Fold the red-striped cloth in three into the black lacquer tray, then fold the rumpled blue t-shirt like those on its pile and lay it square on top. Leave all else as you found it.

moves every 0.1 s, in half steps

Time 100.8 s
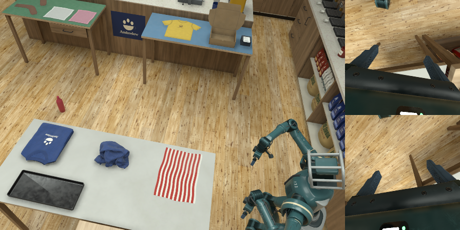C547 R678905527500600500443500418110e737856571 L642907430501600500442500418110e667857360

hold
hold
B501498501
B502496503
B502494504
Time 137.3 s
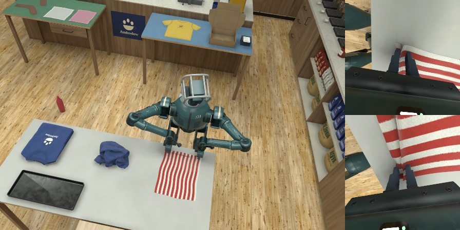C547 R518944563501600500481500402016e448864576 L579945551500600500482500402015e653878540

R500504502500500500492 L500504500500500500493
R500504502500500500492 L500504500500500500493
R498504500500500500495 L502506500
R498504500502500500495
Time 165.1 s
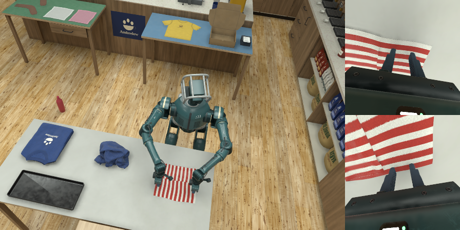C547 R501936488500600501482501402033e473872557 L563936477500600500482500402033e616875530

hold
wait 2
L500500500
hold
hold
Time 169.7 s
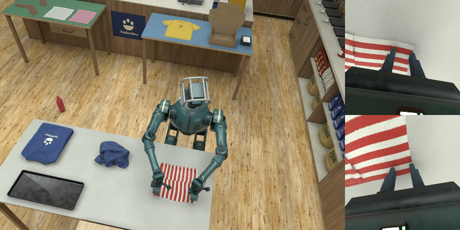C547 R499942474500600500482500402033e479878546 L561942463500600500482500402033e608880522

R498510496 L500512496
R500510498 L500512498
R500512500 L500512500
R500512500 L500510500
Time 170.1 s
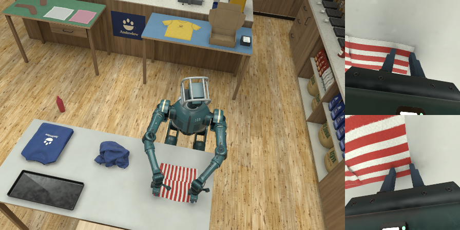C547 R498944474500600500482500402033e479879546 L561945463500600500482500402033e608882522

R500508500 L500508500
R500504500 L500506500
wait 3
L500502500
L500504500
R500504500
L500506500
hold
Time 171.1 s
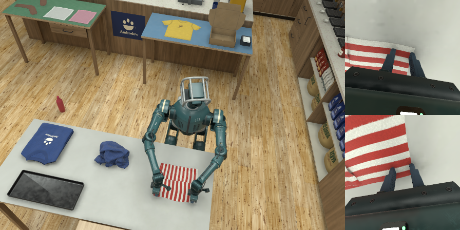C547 R498945474500600500482500402033e479880546 L562946463500600500482500402033e607882522

hold
R502504502500500500496 L500506502500500500496
R502504502500500500492 L500506502500500500492
R502504504 L500506502
R500504502500500500497 L502506502500500500497
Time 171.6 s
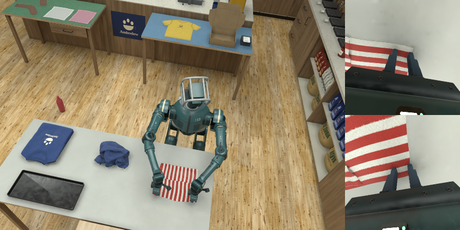C547 R499945474500600500482500402025e479879546 L561946463500600500482500402025e608882522

R500504504 L502506504
R500504504500500500496 L502506504502500500496
R500504504 L502506504
R500504504500500500496 L502506504500500500496
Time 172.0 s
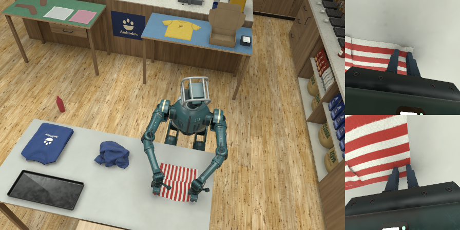C547 R499945475500600499482499402019e477879546 L562946464500600500482500402019e609882522

L502506506
R500504504502500500495 L502506504500500500495
R500504504 L502506504
R502504504500500500497 L502506504502500500496
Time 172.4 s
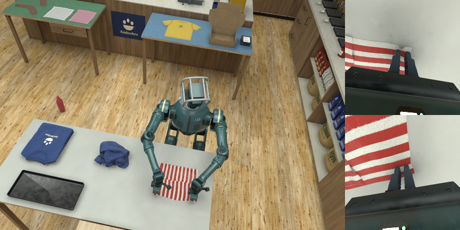C547 R499945476500600500482500402010e477879546 L562946465500600499482499402012e611882522

R502504504 L502506504
R500504504500500500495 L502506504500500500495
R500504504 L504506506500500500495
R500504504
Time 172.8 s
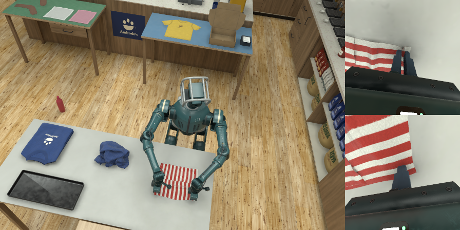C547 R499945477500600500482500402000e475878547 L562946466500600500481499402008e612882522

L502506502
R498504502
hold
hold
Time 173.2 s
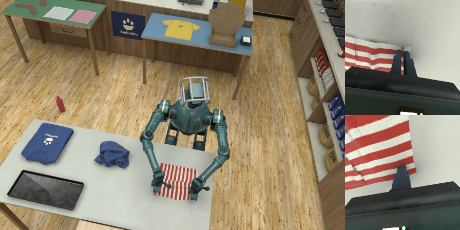C547 R499945477500600500482500402000e475878547 L562946466500600500481500402008e612881522

R498500500
R498494500
R500490500
R500488500500500500512
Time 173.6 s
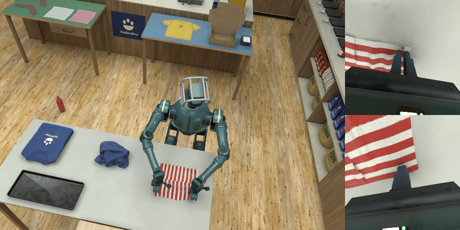C547 R499943477500600500482500402000e475877547 L562946466500600500481500402007e612881522

hold
R500498500
hold
R502500500500500500511
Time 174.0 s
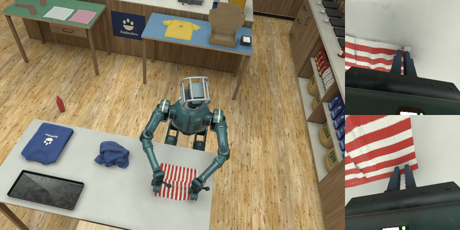C547 R499943477500600500482500402016e475877547 L562946466500600500481500402007e612881522

hold
R500500502500500500514
R500502502
R502502502500502500514
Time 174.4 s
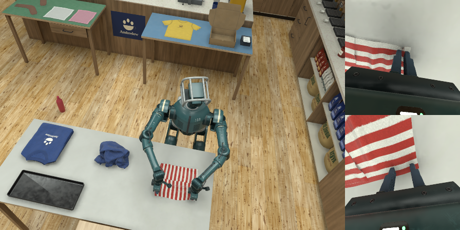C547 R499942478500600500482500402035e474877548 L562946466500600500481500402007e612881522

hold
R500500500500500500500
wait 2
R500504500
R500506500
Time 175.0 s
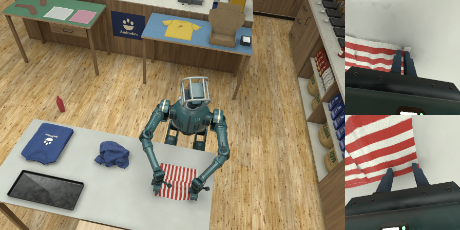C547 R500943478500600500482500402046e474877548 L562946466500600500481500402007e612881522

R500510500
R500512500
R500510500
R500506498
